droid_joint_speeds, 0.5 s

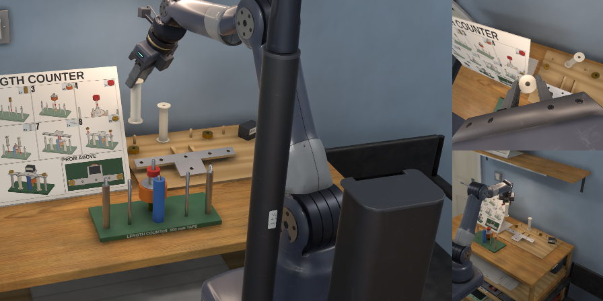R joints -11 36 62 16 55 -33, 661 175 1122, 41 32 -86, 61 -79 0, 34. Torso joints 525. Base. Camera -951 588 1805, 82 -33 -46, -35 -94 6

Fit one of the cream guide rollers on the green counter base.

[-0.14, -0.44, 0.61, 0.24, -0.03, -0.54, 0.99, 0.000, 0.000, 0.000, 0.000]
